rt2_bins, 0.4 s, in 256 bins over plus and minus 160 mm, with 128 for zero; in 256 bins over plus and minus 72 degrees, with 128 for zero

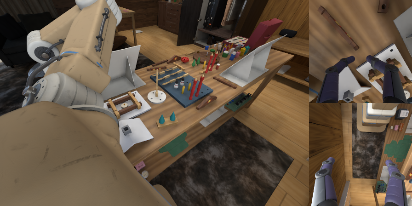R 366 -177 305, 0 0 -100, 0 100 0, 126, tips 0 -74 146, 0 74 147. L 19 559 95, 1 0 -100, 62 78 0, 28, tips 0 23 146, 0 -22 146. Base. Head 55 45. Camera 72 69 538, 40 58 -71, 82 -57 0

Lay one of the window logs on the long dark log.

0 128 128 128 128 128 128 0 128 128 128 128 128 128 72 122 110 128 128 179 197 128 128 128 128 128 128 128 128 128 128 128
